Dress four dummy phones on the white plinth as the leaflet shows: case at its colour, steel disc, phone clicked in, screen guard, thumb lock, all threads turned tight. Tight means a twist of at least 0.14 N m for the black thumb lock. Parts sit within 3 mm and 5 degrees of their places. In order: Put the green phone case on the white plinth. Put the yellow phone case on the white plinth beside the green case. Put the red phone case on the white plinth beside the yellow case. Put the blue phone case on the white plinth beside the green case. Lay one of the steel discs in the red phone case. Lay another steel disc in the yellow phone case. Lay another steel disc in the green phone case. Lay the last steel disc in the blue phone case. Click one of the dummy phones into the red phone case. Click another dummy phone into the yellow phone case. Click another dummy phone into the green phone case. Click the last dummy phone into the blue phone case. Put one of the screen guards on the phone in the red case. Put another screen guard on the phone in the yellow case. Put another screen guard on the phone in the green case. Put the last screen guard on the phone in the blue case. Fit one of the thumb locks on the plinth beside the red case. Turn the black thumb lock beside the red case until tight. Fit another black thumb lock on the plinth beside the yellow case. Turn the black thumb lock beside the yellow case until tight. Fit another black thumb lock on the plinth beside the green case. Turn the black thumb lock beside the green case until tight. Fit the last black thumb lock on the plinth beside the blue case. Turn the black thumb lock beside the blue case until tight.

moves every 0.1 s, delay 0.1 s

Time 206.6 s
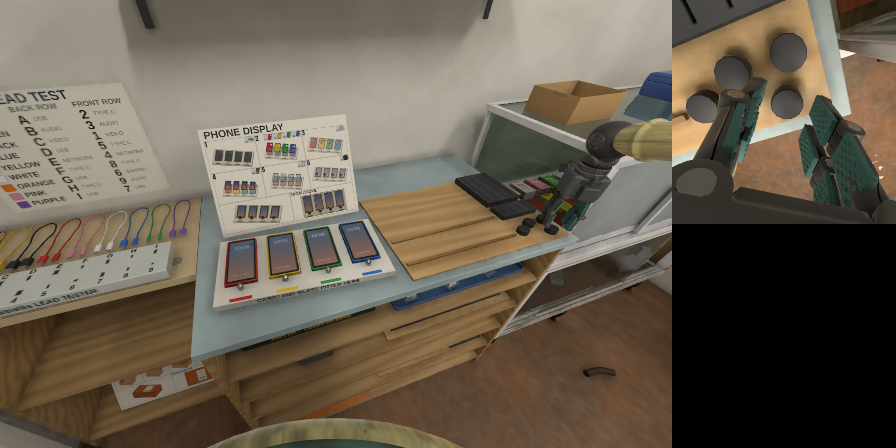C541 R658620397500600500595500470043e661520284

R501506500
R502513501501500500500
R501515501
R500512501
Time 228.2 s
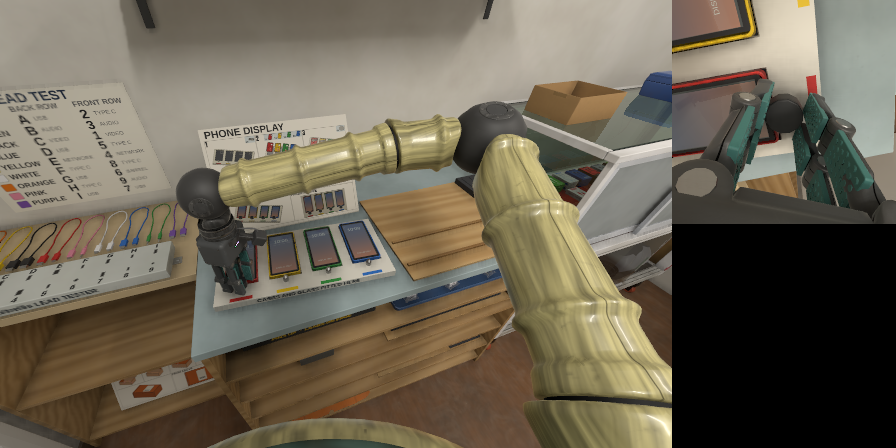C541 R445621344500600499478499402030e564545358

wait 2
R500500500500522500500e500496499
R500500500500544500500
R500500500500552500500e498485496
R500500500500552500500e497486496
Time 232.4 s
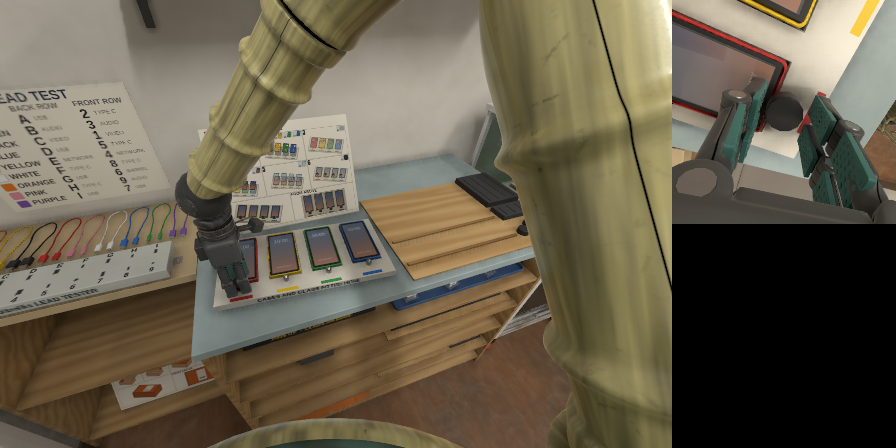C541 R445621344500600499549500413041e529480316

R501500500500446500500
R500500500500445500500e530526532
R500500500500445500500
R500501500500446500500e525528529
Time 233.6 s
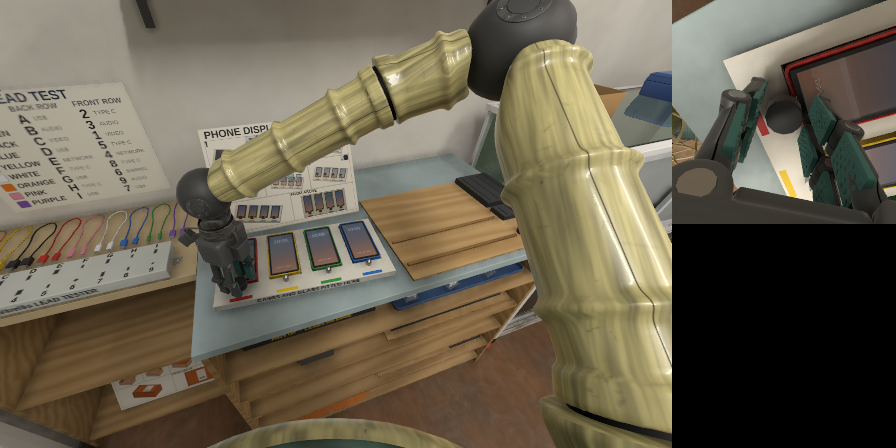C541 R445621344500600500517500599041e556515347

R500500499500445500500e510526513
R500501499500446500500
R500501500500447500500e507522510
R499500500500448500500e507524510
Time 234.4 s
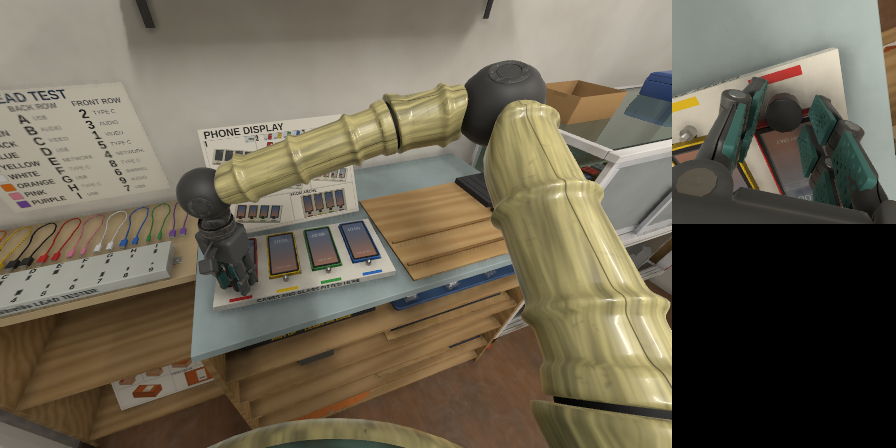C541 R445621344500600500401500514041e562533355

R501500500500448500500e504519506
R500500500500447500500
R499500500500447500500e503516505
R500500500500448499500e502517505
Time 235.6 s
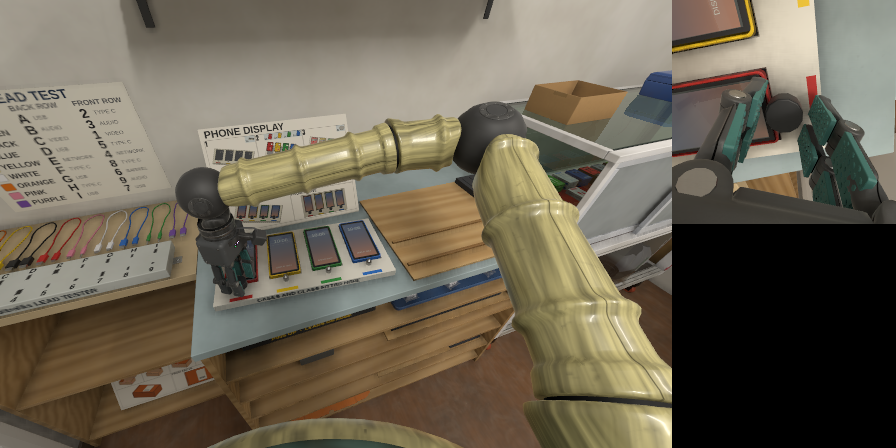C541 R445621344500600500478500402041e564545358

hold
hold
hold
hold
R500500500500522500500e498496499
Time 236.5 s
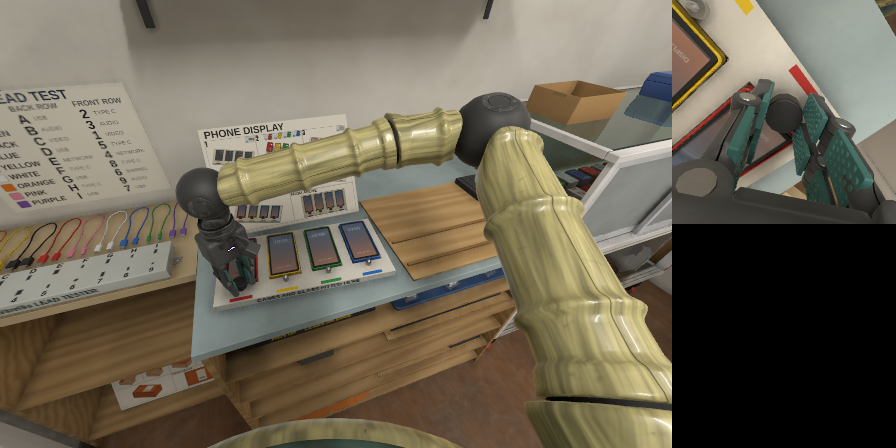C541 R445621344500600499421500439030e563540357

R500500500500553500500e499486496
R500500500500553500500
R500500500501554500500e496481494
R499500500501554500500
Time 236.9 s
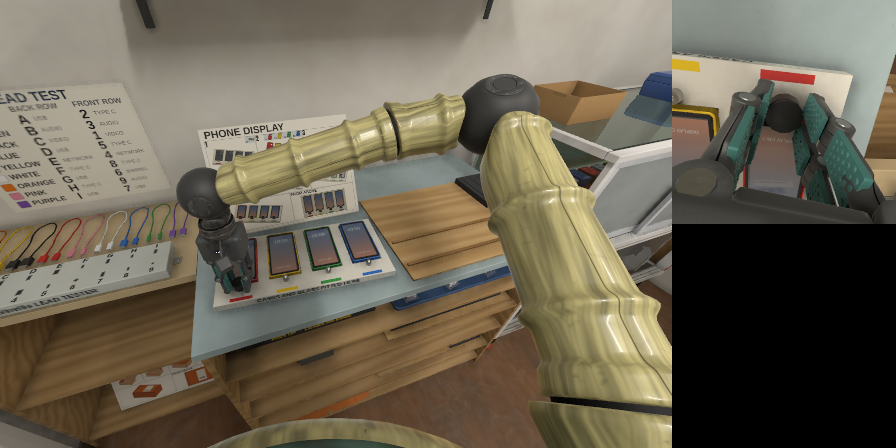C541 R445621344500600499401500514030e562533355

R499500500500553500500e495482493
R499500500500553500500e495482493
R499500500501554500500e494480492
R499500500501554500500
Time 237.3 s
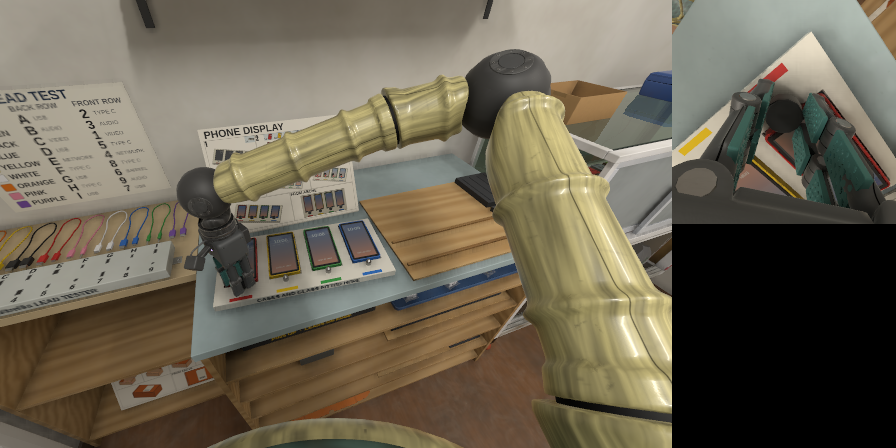C541 R445621344500600499441501581030e559524352

R499500500501553500500e492477489
R499500500501553500500
R499500500500554500500e490476488
R499500500500553500500e489476487
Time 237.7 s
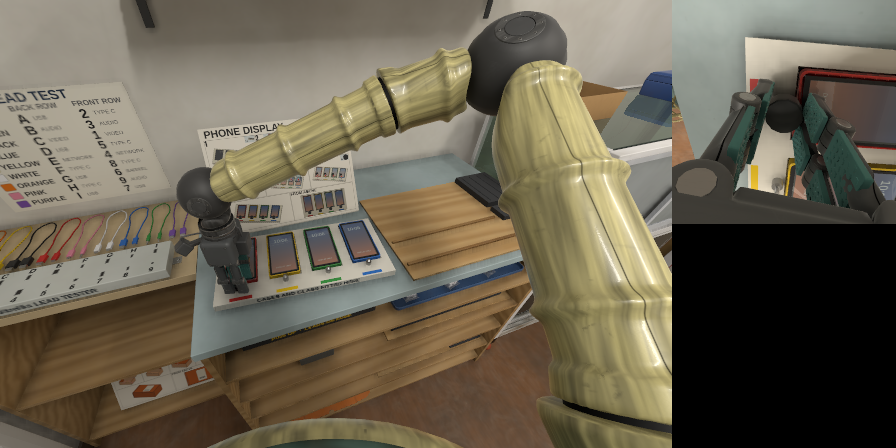C541 R445621344500600499517501599030e556514347

R499500500501554500500e487474485
R499500500501554500500
R499500500500553500500e484473482
R499500500500553499500e482473480
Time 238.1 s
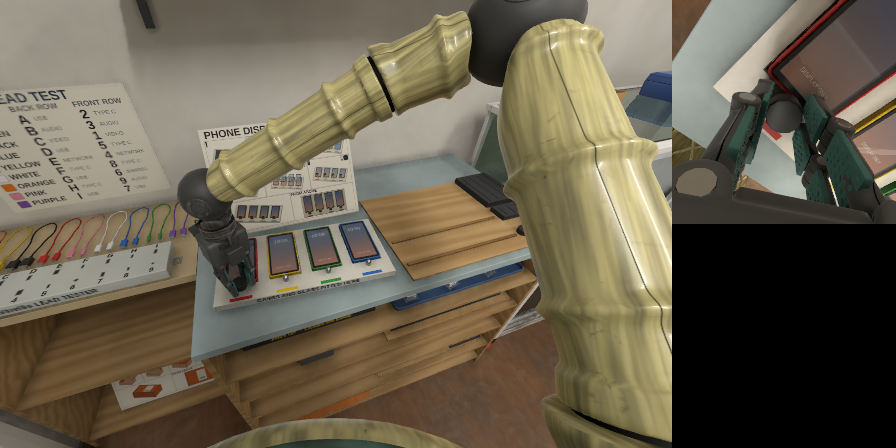C541 R445621344499600499583501556030e550503340

R499500500500553500500e480473478
R499500500500554500500e479472476
R499499500500553499500e477473475
R499499500501545499500
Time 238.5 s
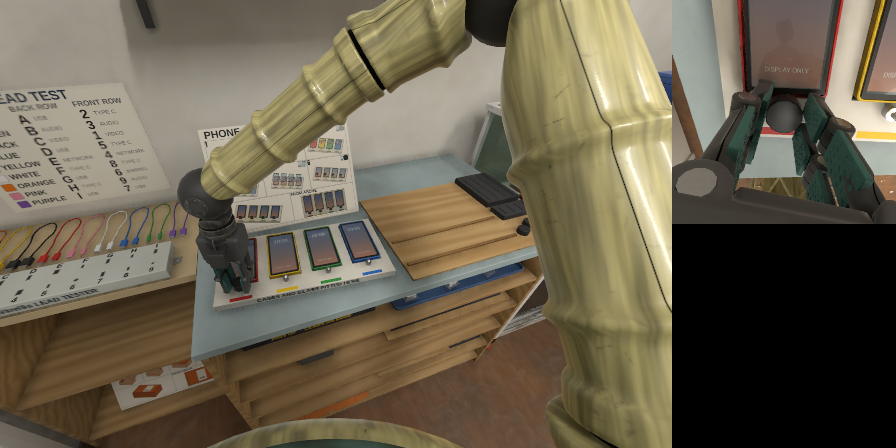C541 R445621344500600499598500480030e541491330

R499499500501534500500e483483481
R499499500501528500500
R499499500500526500500
R499499500500518500500
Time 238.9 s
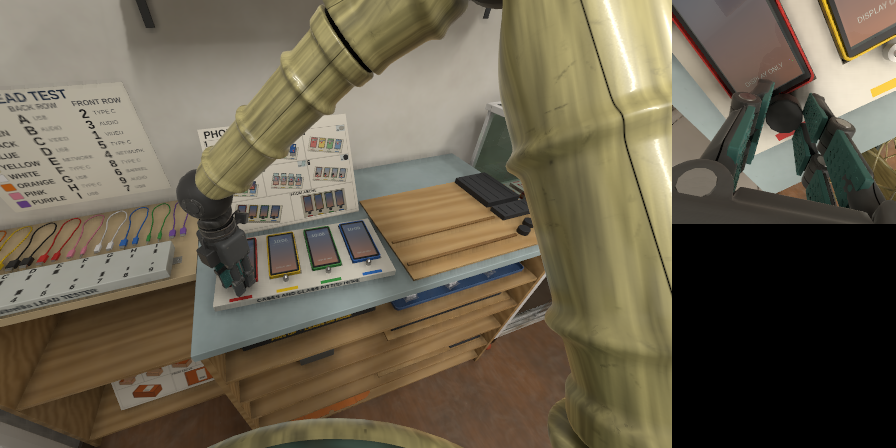C541 R445621344500600499579500439031e535485323

R499499500500508500500
hold
hold
R499499500500501500515
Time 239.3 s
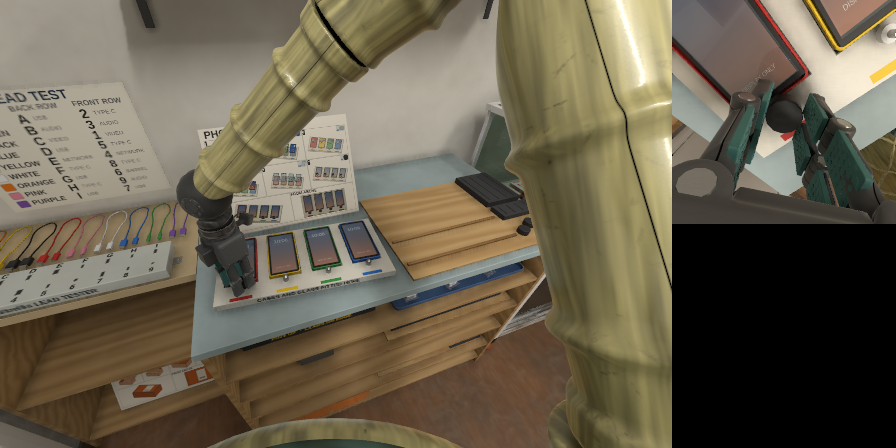C541 R445621344500600499575500434031e534484321

hold
hold
hold
hold
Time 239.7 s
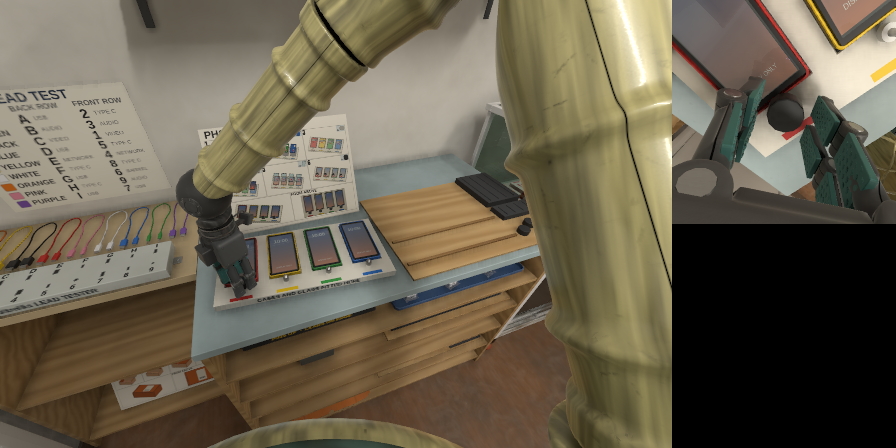C541 R445621344500600499575500433046e534484321

hold
R502491500500499500500e508498500
R507483501e516494498
R523481507500497500500e530492498
R539485512500494500500e542494500
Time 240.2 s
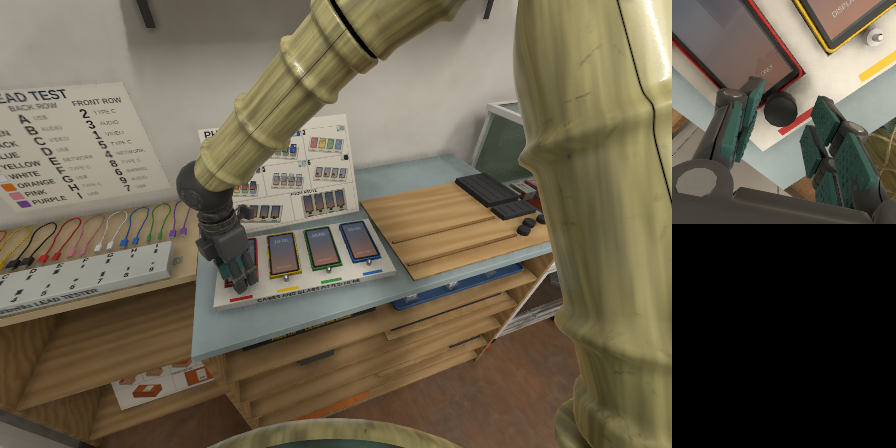C541 R450616345500600499576500435046e541482321

R550491516500493500500e550497502
R554496516500493500500e552500503
R554499516500492500500e551503502
R555500517500492499500e551505500
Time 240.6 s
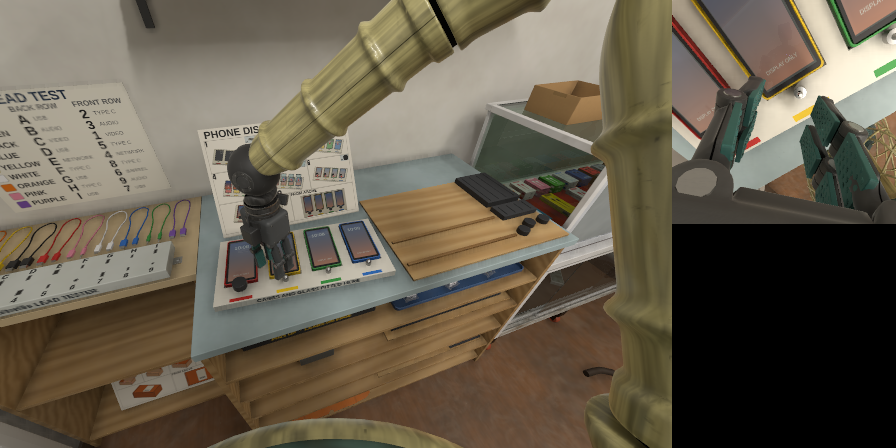C541 R472613352499600500583501444046e563481321

R555500517500492499500e551506498
R556500517500492499500e551507497
R555500516500493499500e550508495
R555500517500493499497e550510493
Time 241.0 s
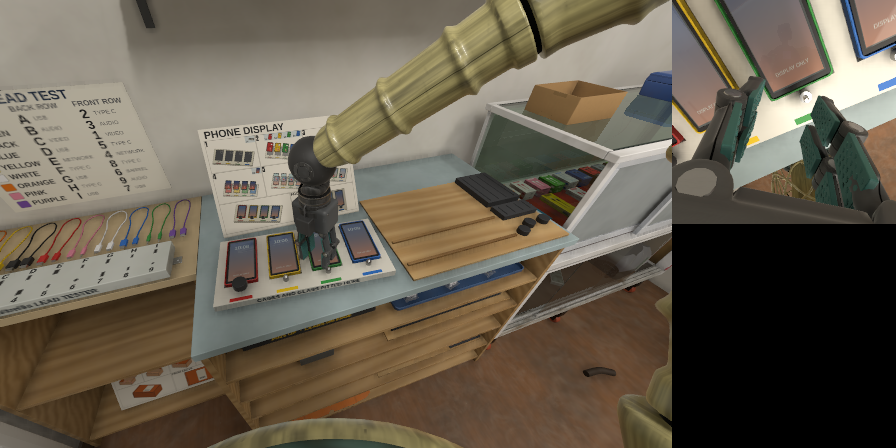C541 R496613359499600500589500454046e586485320

R555500517500492499500e549511491
R554500517500492499500e548512489
R555500517500492499500e547513488
R555500517500492499500e545514486
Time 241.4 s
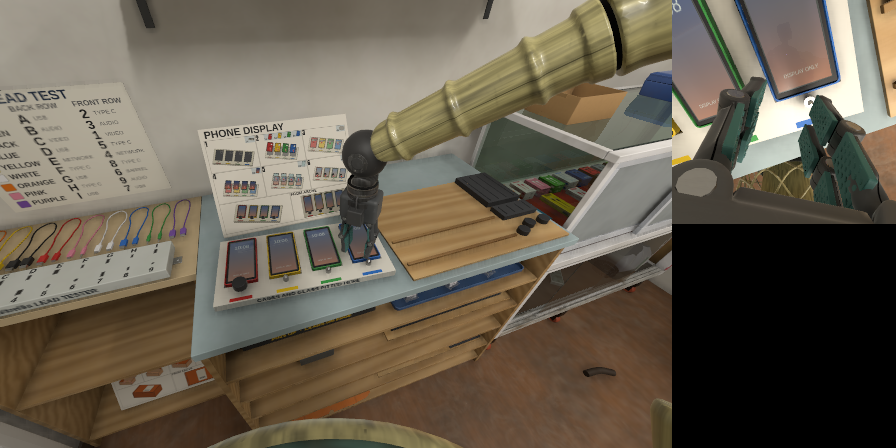C541 R520613366499600500594500465043e608490315

R554499517500493499500e543515485
R555500517500493499500e542516484
R555499518500492499500e540516483
R555500518500492499500e538517482
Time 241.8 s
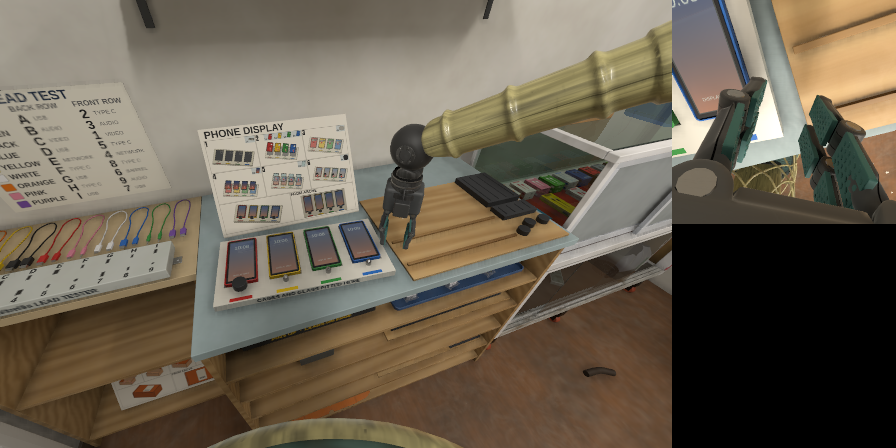C541 R544613374500600499597500476043e627498308

R554499517500492499500e535517482
R555499517501492499500e533517482
R555499518501492499500e531518482
R555499518500493499500e528518483
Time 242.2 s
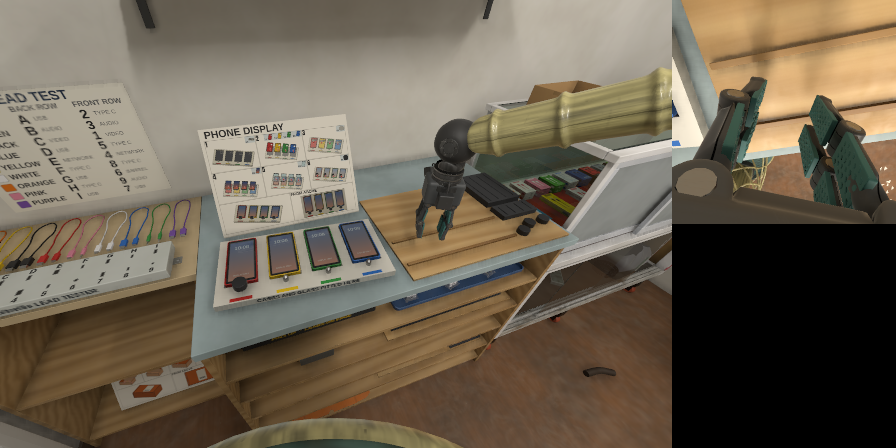C541 R567613381500600500599500488043e642506300

R555499518500493499500e525518484
R555499518500492499500e523517485
R555499517500492499500e521517486
R554499518501492499500e519517487
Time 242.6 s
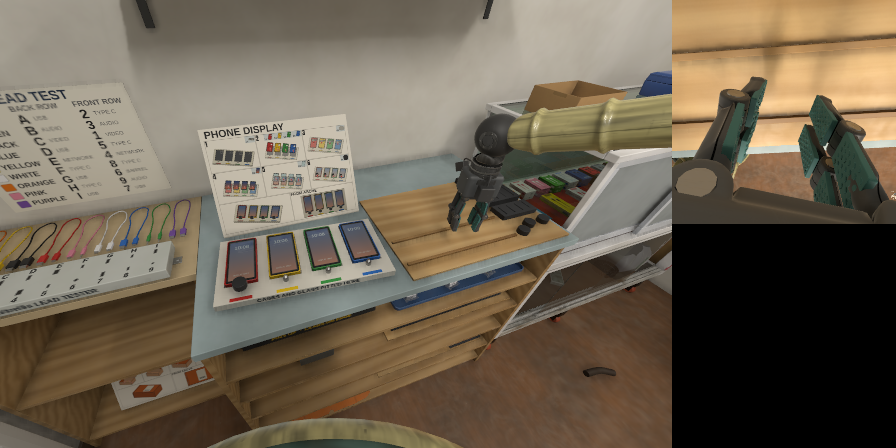C541 R591613388500600499600500499043e653515293

R555499518501492499500e516516489
R555499518500493499500e514515491
R554498518500493499500e512515493
R554499518500492499500
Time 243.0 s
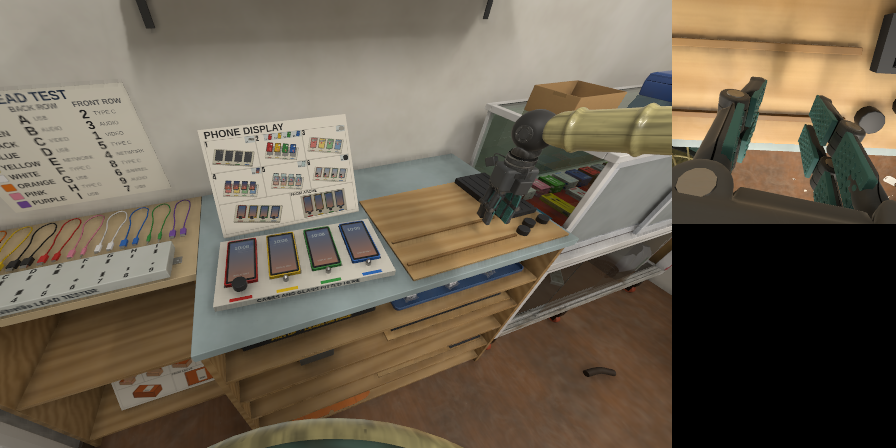C541 R615613396500600499599501511043e660522289

R555499518501492499500
R555499517501492499500e507512498
R555498518501492499500e506513501
R554500518500493499500e504514504
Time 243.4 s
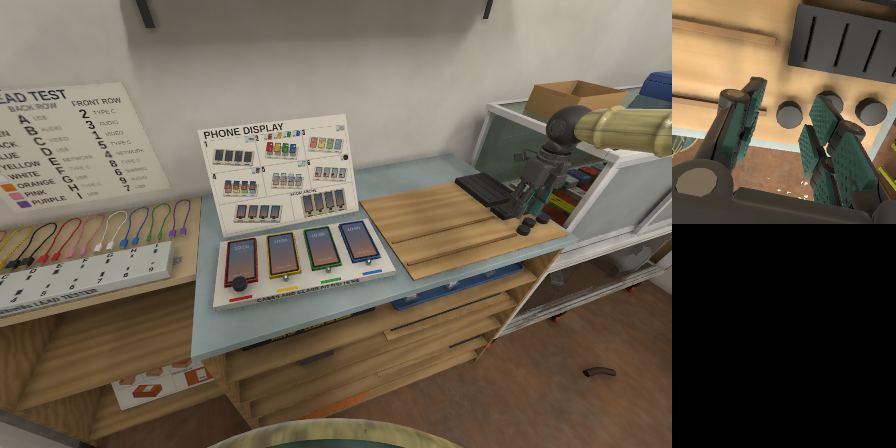C541 R639613403499600500597501523043e663528288

R549507516500494499500e501512507
R542514514501494499500e500512509
R529514511501496499500e500510508
R517512507501498499500
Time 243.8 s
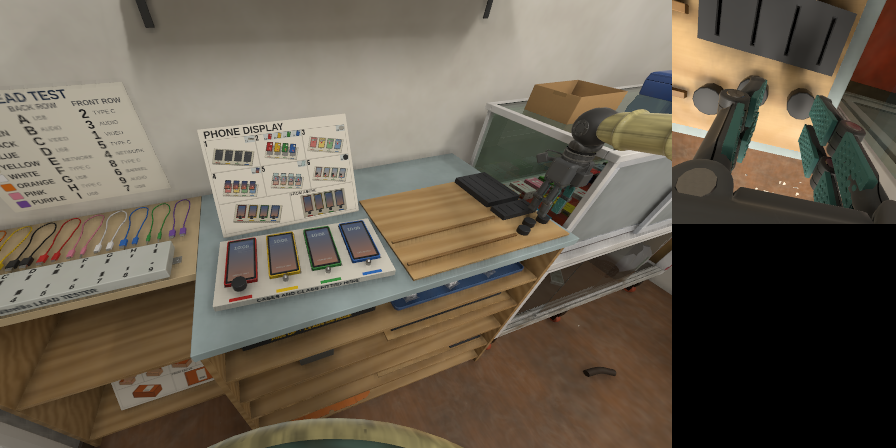C541 R657619408499600499595501531043e664533291

R506506504501499499500
hold
hold
hold
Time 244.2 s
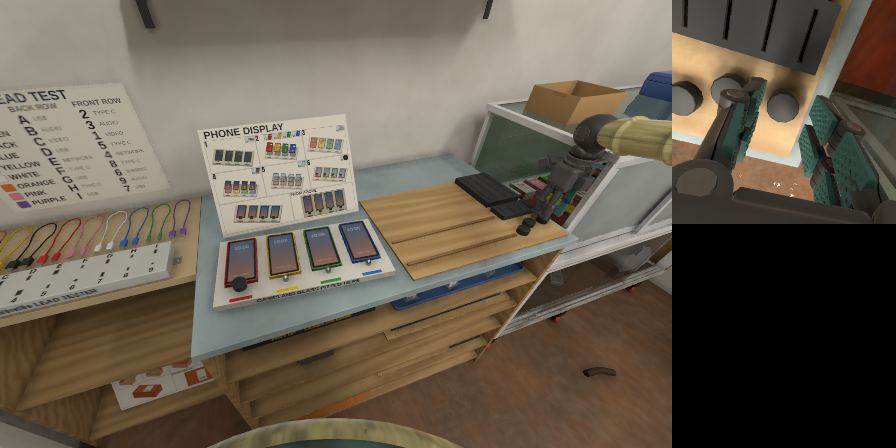C541 R659621409500600500595500532043e664534292

hold
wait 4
R499498499
hold
hold
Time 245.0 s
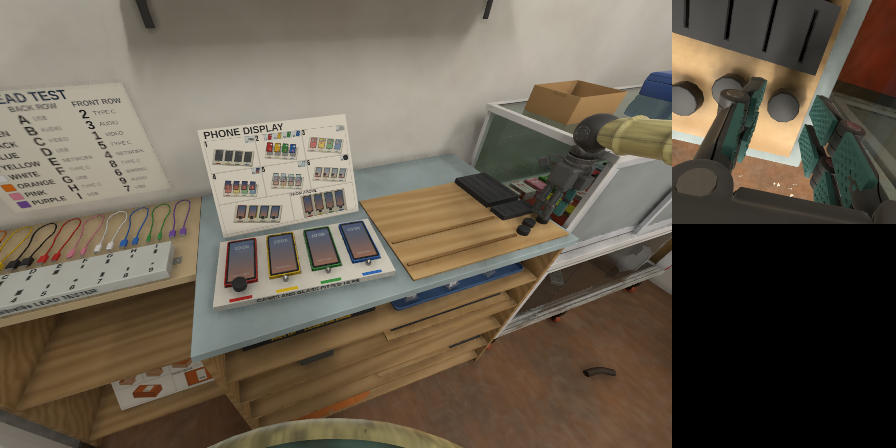C541 R659620409500600500595500532043e664534292

hold
R499507500
R499513500
R499515500
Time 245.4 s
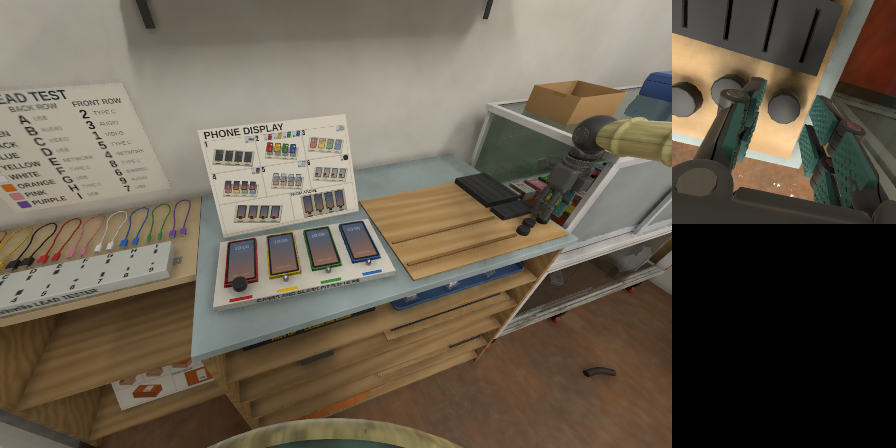C541 R659623409500600500595500531043e664535292

R499512499
R499506499
hold
R499499500
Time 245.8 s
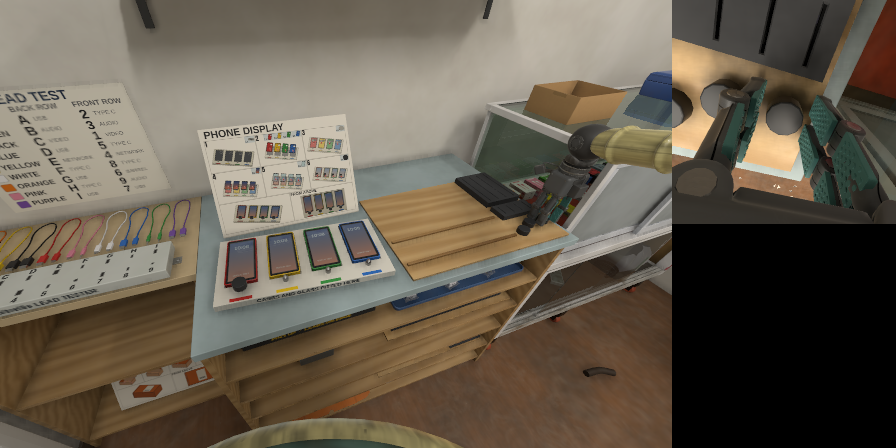C541 R658626409500600500595500531043e664536293

hold
R500499499500500500483
hold
R499499500
hold
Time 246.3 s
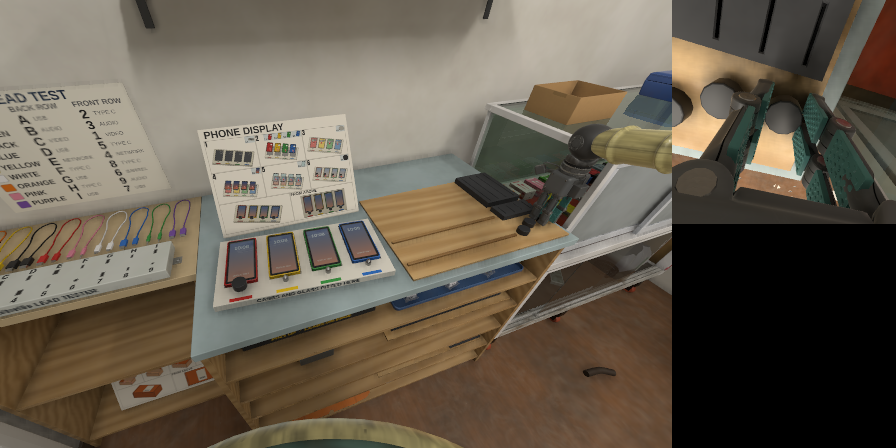C541 R659626409500600500595500531030e664536293

hold
hold
R496489499500499500500
R491479497
R477470492500498500500e501489491
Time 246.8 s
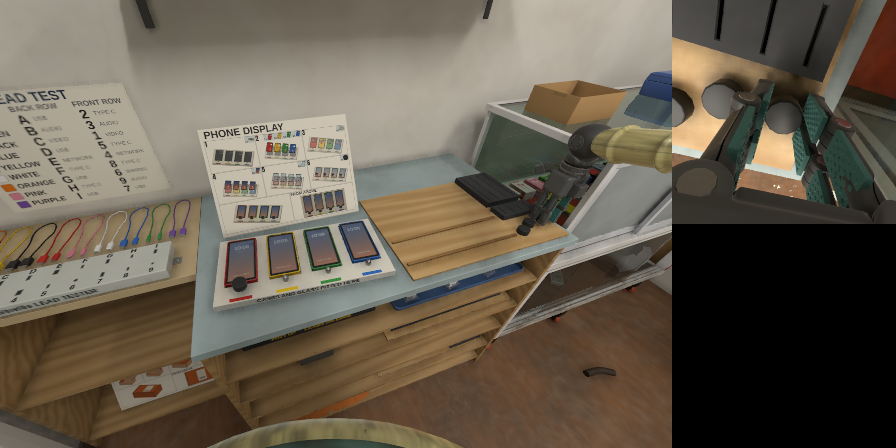C541 R657624409500600500595500532030e663534292

R463469488500497500500e501487489
R453477485500496500500e499487491
R448489483499495500500e498489494
R445497483499495500500e497491498
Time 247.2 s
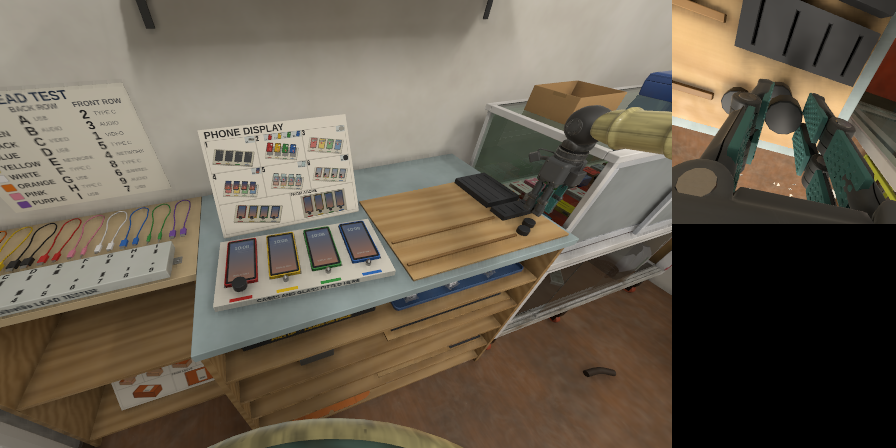C541 R642613404500600501593499537030e664528288

R444499483499495501500e495490501
R444500482499495501500e494490502
R444499482500495500500e493490504
R444499483500494500500e492490506
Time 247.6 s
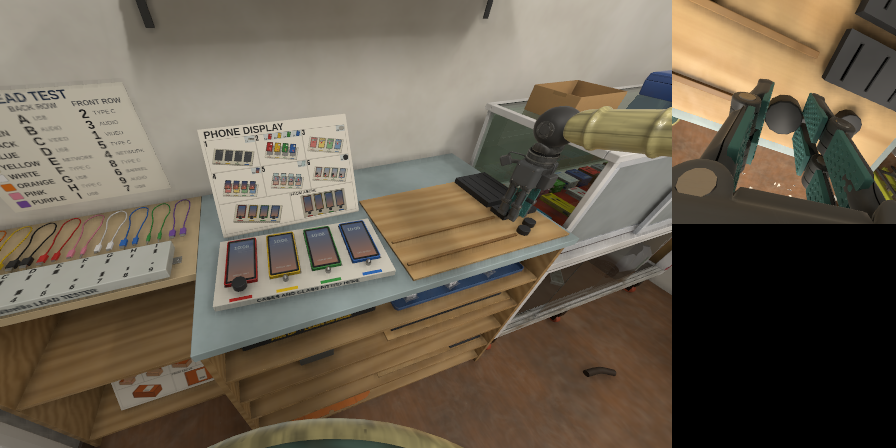C541 R618613396501600500590499544030e661524288

R444500483500494501500e490489509
R444501483499495501500e488488511
R444500483499495501500e486488512
R445499482500495501500e484488513
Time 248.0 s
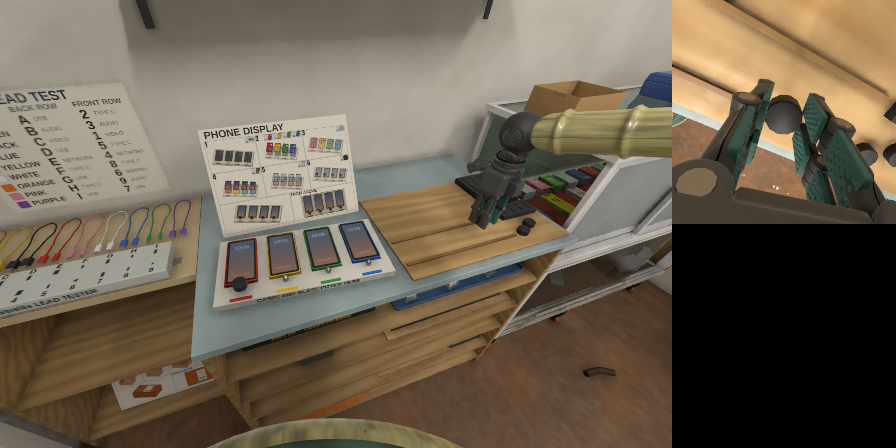C541 R594613389501600500586499551030e656519293

R445500482500495501500e482486515
R444499483500495501500e479486518
R444500483500495500500e477487519
R445500483500495500500e475487520
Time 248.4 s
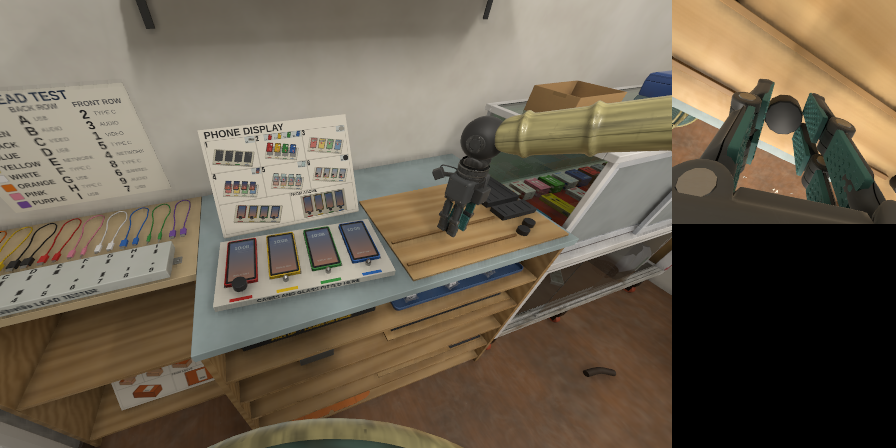C541 R571613382501600500582499557030e647512300

R445500482499495501500e473486521
R443500482499495501500e471486522
R444500483500494501500e469488522
R444500483500494501500e467488521
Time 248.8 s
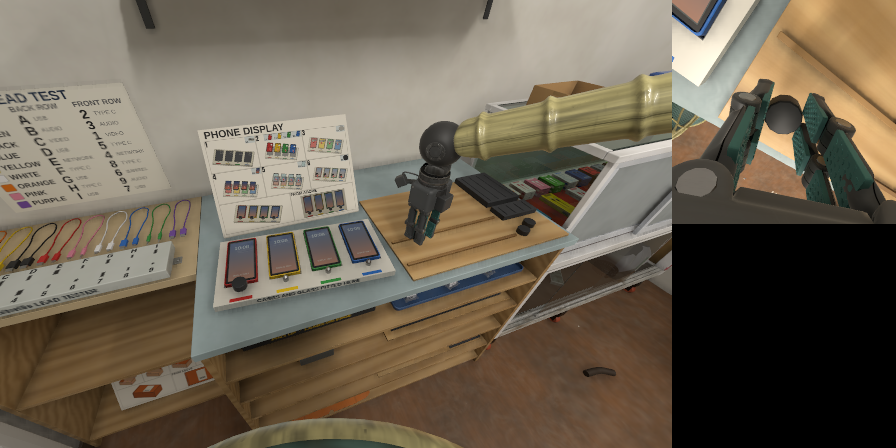C541 R547613374501600500578499563030e634506309

R445500483500495501500e464488521
R444500483500495501500e462489522
R443500483500495501500e460490522
R444501483500495501500e459491521
